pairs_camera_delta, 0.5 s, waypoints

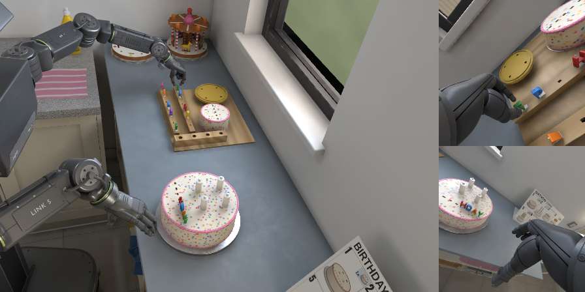R -209 187 920, -12 74 67, 99 8 10, 81, tips 13 -10 103, 18 89 104, 3 90 105, -11 90 102, -24 88 86. L -183 -277 1704, -13 74 66, -95 11 -30, 7, tips 13 -25 104, 13 -52 105, 6 -37 62, -8 -34 55, -18 -33 50. Base. Camera 1909, 12 -74 -67

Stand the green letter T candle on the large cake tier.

R: position x=+0 y=+0 z=+0 rotation rx=+0.1 ry=+0.0 rz=+0.1 | L: position x=-2 y=+14 z=+13 rotation rx=+0.1 ry=-0.1 rz=+0.0 grip=-7 thumb thumb_x=+0 thumb_y=-5 thumb_z=+0 index index_x=+1 index_y=+6 index_z=+0 middle middle_x=+0 middle_y=+0 middle_z=+1 ring ring_x=-1 ring_y=+0 ring_z=+0 little little_x=+0 little_y=+0 little_z=+1 | base forward=+0 left=+0 turn_left=+0.0
